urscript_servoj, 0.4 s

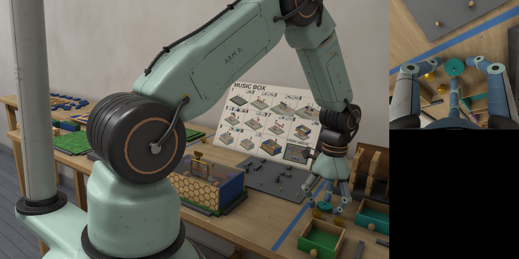R joints 18 47 93 2 36 34, 517 -168 22, 0 0 -100, 59 -81 0, 54, tips 0 -35 147, 30 17 147, -30 18 147. Torso joints 322. Base. Camera -289 -337 466, 75 59 -30, 62 -78 1
servoj([0.3114, 0.8141, 1.6300, 0.0417, 0.6309, 0.5979])
rq_move(158)
set_thumb([0.000, -0.035, 0.147])
set_index([0.030, 0.017, 0.147])
set_middle([-0.030, 0.018, 0.147])
set_torso([0.322])
set_base([0.000, 0.000, 0.0000])

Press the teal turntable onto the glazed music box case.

servoj([0.3112, 0.8224, 1.6297, 0.0424, 0.6214, 0.5970])
rq_move(171)
set_thumb([0.000, -0.029, 0.147])
set_index([0.025, 0.014, 0.147])
set_middle([-0.025, 0.015, 0.147])
set_base([0.000, 0.000, -0.0002])
